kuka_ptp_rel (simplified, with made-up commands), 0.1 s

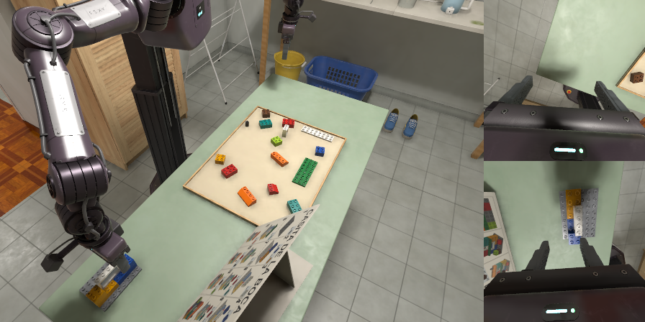R joints 66 110 -103 68 -59 20 -19, 131 -741 126, 0 0 -100, -95 32 0, 54. L joints -49 130 28 120 -53 9 149, 402 280 178, 0 0 -100, 0 -100 0, 110. Torso joints 806. Base. Camera 478 -962 795, -14 66 -74, 97 22 1

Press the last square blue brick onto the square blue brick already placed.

R: PTP_REL {A1 0.30, A2 0.67, A3 1.60, A4 5.16, A5 -0.89, A6 -2.69, A7 3.02}
